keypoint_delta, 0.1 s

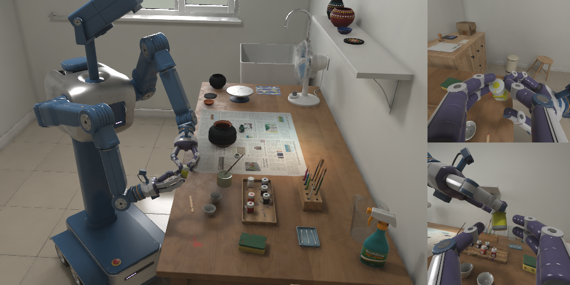R -117 823 1189, 91 -37 16, 9 -18 -98, 48, tips 0 -33 145, 12 32 146, -12 32 146. L -93 784 1199, 3 35 -94, -100 -1 -4, 17, tips 0 17 145, 12 -13 145, -12 -21 147. Camera 1028, 1 50 87, 100 -1 0

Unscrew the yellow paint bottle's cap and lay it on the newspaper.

R507497502501501499501501499t500499500i500500500m500500500 L500500500513500500486500499t500498499i500497501m500506498
